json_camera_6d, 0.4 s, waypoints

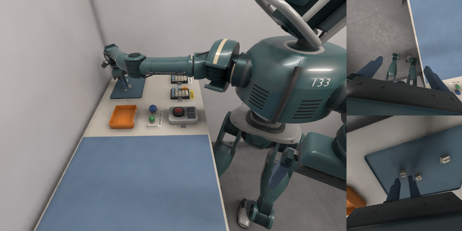R -286 -177 1026, 15 75 65, 4 -66 75, 22. L 238 140 296, 3 74 67, -87 -31 38, 110. Base. Camera 586, -3 -74 -67
{"right": {"position": [-0.286, -0.177, 1.026], "rotation": [-0.987, 0.092, 0.129, 0.037, -0.658, 0.752], "gripper": 0.022}, "left": {"position": [0.238, 0.140, 0.296], "rotation": [-0.495, 0.594, -0.634, -0.868, -0.313, 0.385], "gripper": 0.110}, "base": [0.000, 0.000, 0.000]}

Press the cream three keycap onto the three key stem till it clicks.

{"right": {"position": [-0.286, -0.175, 1.029], "rotation": [-0.988, 0.088, 0.127, 0.039, -0.655, 0.755], "gripper": 0.022}, "left": {"position": [0.238, 0.140, 0.296], "rotation": [-0.495, 0.594, -0.634, -0.868, -0.313, 0.385], "gripper": 0.110}, "base": [0.000, 0.000, 0.000]}
